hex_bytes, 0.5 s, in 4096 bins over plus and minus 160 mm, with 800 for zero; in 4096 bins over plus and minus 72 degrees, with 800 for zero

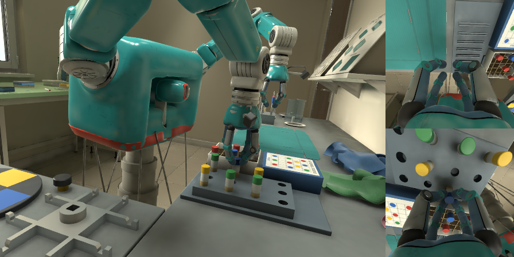R 118 179 523, 0 100 0, -66 0 75, 15, tips 0 -15 123, 14 0 123, 0 13 124, -14 0 124. L 273 73 811, -2 100 0, 47 1 -88, 21, tips 0 17 123, 17 0 123, 0 -17 123, -17 0 123. Base. Camera 250, 2 22 98, 100 -8 0

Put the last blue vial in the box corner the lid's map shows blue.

7F2807500800800800FFF8008687C476D80079F8007767A28928007A5800800800800800800D55800800800800800800800800800800800800800800800
